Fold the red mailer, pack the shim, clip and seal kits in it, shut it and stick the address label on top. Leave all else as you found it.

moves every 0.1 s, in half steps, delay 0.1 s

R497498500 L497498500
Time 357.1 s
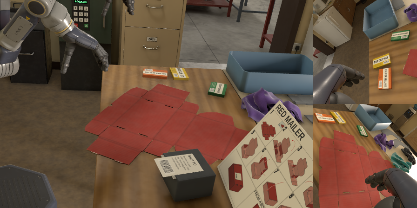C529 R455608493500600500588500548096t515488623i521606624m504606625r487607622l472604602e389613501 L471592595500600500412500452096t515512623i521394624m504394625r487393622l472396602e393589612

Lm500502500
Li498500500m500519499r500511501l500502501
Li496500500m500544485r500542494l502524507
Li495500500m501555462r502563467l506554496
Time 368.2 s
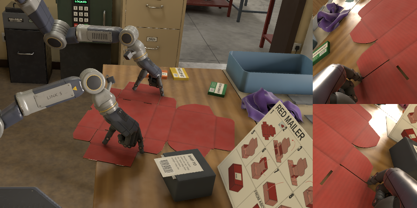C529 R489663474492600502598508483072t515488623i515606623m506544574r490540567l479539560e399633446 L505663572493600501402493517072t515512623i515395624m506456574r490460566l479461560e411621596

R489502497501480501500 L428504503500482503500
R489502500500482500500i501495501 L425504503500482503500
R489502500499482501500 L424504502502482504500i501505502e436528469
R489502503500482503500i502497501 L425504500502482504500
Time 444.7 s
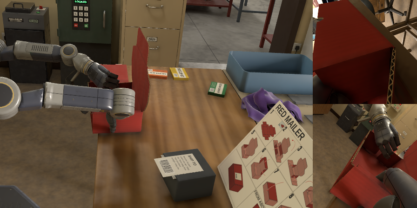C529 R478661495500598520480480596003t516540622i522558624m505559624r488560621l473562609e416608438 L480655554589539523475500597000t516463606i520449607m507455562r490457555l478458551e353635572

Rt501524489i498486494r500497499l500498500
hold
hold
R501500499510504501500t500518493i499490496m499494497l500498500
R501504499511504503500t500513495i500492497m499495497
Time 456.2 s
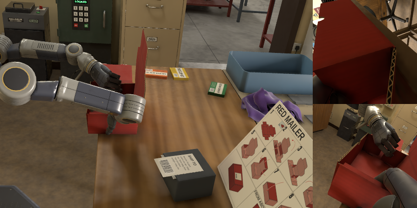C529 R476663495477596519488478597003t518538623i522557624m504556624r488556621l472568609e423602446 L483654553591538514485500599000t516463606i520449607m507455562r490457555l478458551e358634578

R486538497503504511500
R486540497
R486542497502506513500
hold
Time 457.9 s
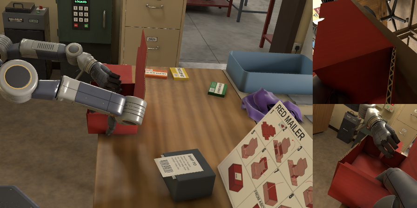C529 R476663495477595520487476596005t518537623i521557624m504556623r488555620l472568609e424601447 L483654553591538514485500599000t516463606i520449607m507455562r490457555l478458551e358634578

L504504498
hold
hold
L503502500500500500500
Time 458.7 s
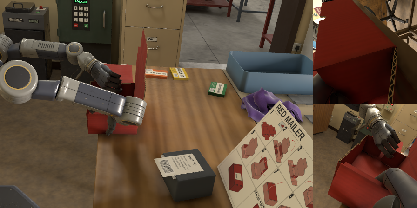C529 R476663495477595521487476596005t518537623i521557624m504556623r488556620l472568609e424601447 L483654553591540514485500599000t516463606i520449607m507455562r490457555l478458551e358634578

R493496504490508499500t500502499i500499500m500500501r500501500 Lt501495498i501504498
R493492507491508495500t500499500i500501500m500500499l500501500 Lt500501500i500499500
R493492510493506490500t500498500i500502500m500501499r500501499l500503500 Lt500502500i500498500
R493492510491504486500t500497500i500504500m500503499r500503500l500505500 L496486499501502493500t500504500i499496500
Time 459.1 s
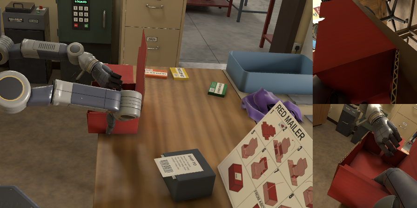C529 R476662496482597515490483598008t517535624i521558625m504557624r488557620l472568609e420605442 L484655553591540514485500599000t516464606i520449607m507455562r490457555l478458551e358634578

R493494510490504485500t500497500i500505500m500504500r500504500l500505500 L494468497t500505502i499496500
R495496509491504483500t499487500i500513500m500514501r500514501l500511500 L492452503500502503500t500512500i498486500m500501505r500502504l500502504
R496498507491502483500t499478501i500520501m500517502r500519501l500518500 L489446512499502513500t499517501i497479501m500502507l500501503
R496500507490500485500t498482501i500518501m500516502r500516501l500514500 L486448520498502523500t498519508i496475507m500501508r500502507l501502506
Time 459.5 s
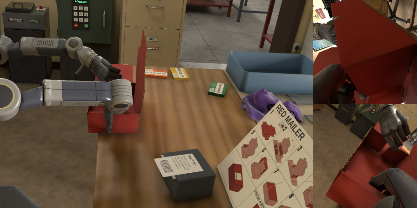C529 R475661497494599508491491599026t517526624i521568625m504567624r487567621l472578609e415609437 L482647554591540513486500599011t516473607i519439607m507456565r490458558l478459552e358634578

R496502510490500485500t499489500m500512501r500513501l501504500 L482456527495504531500t498512506i497484507m499500506r500500504
R496504510488500489500l500499500 L480460533495504534500t500507504i499491505m499500505r500500503l500500503
R497504509489500495500m500504500r500504500l500499500 L477462536495504537500r500500502l500500502
R500502508489500497500l500499500 L474466544495504537500i500499500r500500502l500500502
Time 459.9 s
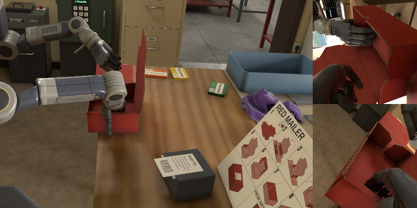C529 R475662499503600500491501600056t515511624i521582626m504582625r487583622l472587609e413611436 L478638559579560509489500599036t515488613i515418614m506456573r490459563l478460557e364632585

R500504508490500499500e516486504 L474470553494502536500r500500502
R499506507493500499500 L472478570491502536500
R497510506 L468484586488502536500r500501501
R497514506i500502500 L467486593488502536500r500501501l501501501
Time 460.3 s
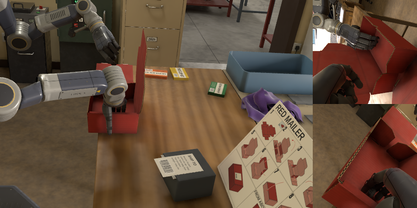C529 R476662500504600494491507599055t515511624i521581625m504583625r487583622l472586609e415608437 L471633573561580503491503600037t515489613i515417614m506457574r490459565l478460559e372626597

R499516504i500504500 L468488594489502534500e521458556
Ri500506500 L470490593489502534500e521454556
R499516499i499508500 L469492590489502534500e521454550
Ri499509501m499503500 L480494558493502521500
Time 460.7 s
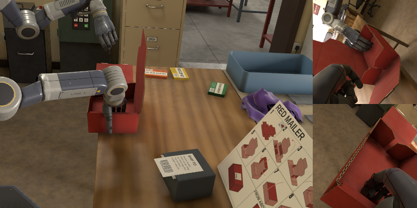C529 R476662501504600495491506599053t515511624i521578625m504581625r487583622l472586609e415608437 L463631593538592495491509599037t515489613i515417614m506457574r490460566l479461560e377617608

Ri499510501 L495496520497500509500
Ri499511501 L500500500
Ri499512501
Ri499513501m500502501
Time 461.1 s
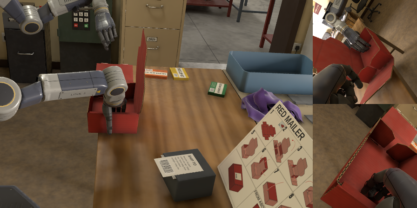C529 R476662501504600495491505599054t515511624i521578625m504583625r487583622l472586609e415609437 L461630597532595493490511599037t515489613i515417614m506457574r490460566l479461560e379613612

Ri499514501
Ri499514500
R499516501i499515500 L500502500
Ri499516500
Rm501500500
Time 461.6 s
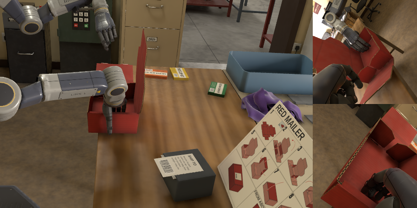C529 R476662501504600495491505599056t515511624i521581625m504584625r487583622l472586609e415609437 L461631597532595493490511599037t515489613i515417614m506457574r490460566l479461560e379613612

Ri500514499
Ri500511499m500499500
hold
Ri500505500m499499500 Lt500500501i500500501
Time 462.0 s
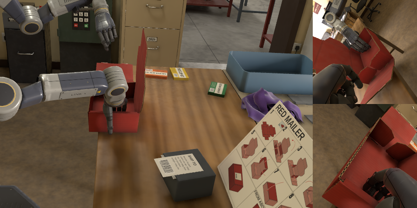C529 R476662501504600496491505599061t515511624i520589625m504584625r487583622l472586609e415609437 L461631598532595493490511599037t515489613i515417614m506457574r490460566l479461560e378613612

Ri501503500 Lt501503504i500496505m500500507r500500502
Ri501502500m500498500 Lt502510509i502488510m499492527r500502516l501502508
Ri501501500 Lt498517510i504484510m498467546r497483545l500496531
Ri501500501 Lt495518506i505484505m498444542r496449553l496469547
Ri501499501 Lt499512501i504493501m499451523r496434536l493438534
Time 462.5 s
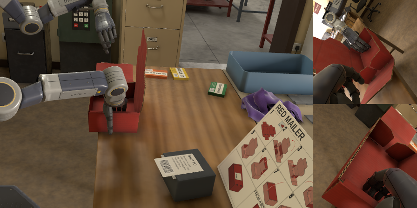C529 R476662502504600496491505599060t515511624i520589625m504583625r487583622l472586609e415609437 L461631598532595493490511599068t515503624i518401625m504439613r489456599l478463581e378613612

Ri501498501 Lt501506499i502496499m500471505r500456512l493439510
Ri501497501m500501500 Lm500486499r501481499
Ri501497500 Lr501491498
Ri501496500 L500502503t500495501i500506501m500506499r500501498l500508504
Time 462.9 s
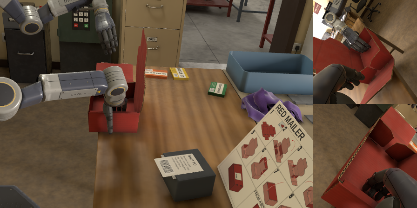C529 R476662502504600496491504600059t515511624i521587626m504582625r487583622l472586609e415609437 L461631598532595493490511599096t515512623i521395624m504396626r487399623l472397603e378613612

Ri501495500 L502510516496500502500t500489501i500512501m500512500r500509499l500509504
L502518527493502504500t500487501i500513500m500512500r500511500l500509504
Ri501494501 L503522528492502506500t500487500i501511499m500512500r500512500l500511502
Ri502493501 L503524523493502504500t500488500i501511500m500512500r500512500l500513501
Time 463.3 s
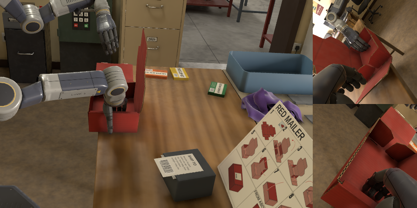C529 R476662502504600496491504600059t515511624i521587625m504583625r487583622l472586609e415609437 L462634602530595489491514599077t515500624i521408625m504407625r487406622l473409609e379612613

L502526516496500504500t500488500i500513500m500512500r500512500l500511500
Ri501493500 L502526507496500504500t500488500i500513500m500512500r500512500l500511500
Ri501492500 L503524500t500489500i500512500m500512500r500512500l500505500
L501522496497500503500t500490500i500505500m500505500r500507500l500505500
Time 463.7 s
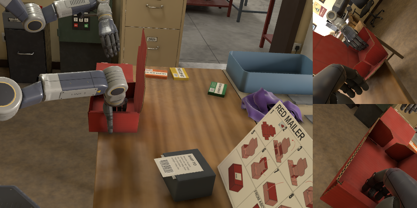C529 R476662502504600496491504600058t515511624i521586626m504583625r487583622l472586609e415609437 L462639605526595485491518598047t515485624i521424625m504423625r487422622l472424609e381611613

Ri501491500 L500524492t500496500i500504500m500505500r500505500
L498522490499500501500t500497500i500503500r500503500
Ri501490500 L500520492499500501500t500499500i500501500m500501500
L500520492499502501500t501490498i500505499m500502499
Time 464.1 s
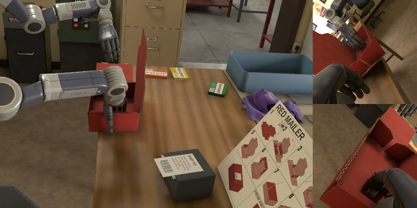C529 R476662502504600496491504600058t515511624i521585625m504583625r487583622l472586609e415609438 L462645604525595483490520598034t515479624i521430625m504429625r487429622l472427609e381612612

Ri501490500 L501522490t500498500i500501500m500501500
Ri501489500 L501522490500500503500t501492499i500504500m500503500
L500520492t500503501i500498501m500500501
Ri501489500 L500518492499500501500
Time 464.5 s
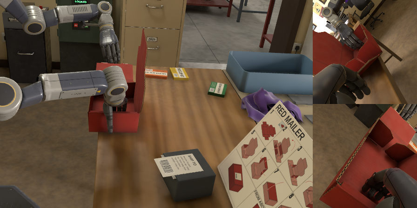C529 R476662502504600496491504600057t515511624i521584625m504583625r487583622l472586609e415609438 L463650602523596482491520598026t515472624i521432625m504431625r487429622l472427609e382612611

L498510493m500499500
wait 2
Ri500492500
Ri500493500
hold
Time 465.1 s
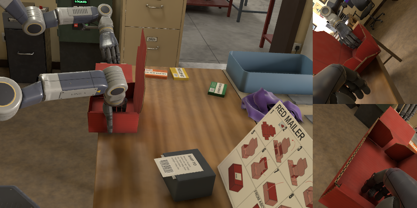C529 R476662502504600496491504600056t515511624i522582625m504583625r487583622l472586609e415609438 L463652601523596482491521597031t515476625i521430626m504430625r487429622l472427609e382613610

L498496496
Ri500493500
L500496497
Ri499494500
hold
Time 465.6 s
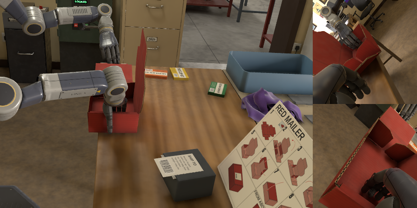C529 R476662502504600496491504600056t515511624i521582625m504583625r487583622l472586609e415609438 L463651601523596482491521597031t515476625i521430626m504430625r487429622l472427609e382613610

L498500493
L501498476
Ri500495500 L505490457499500501500
L507474449497500503500
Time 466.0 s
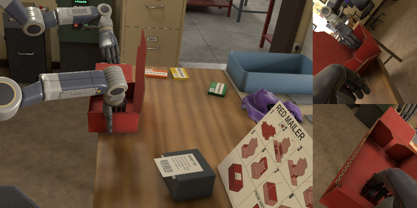C529 R476662502504600496491504599056t515511624i521582625m504583625r487583622l472586609e415609438 L463651599523596482491521597031t515476625i521430626m504430625r487429622l472427609e382614609

L507462446494502506500e508496497
L507458440495502509500
Ri501496500 L507458438493502510500
Rt499500500i501497500 L508462433492502509500
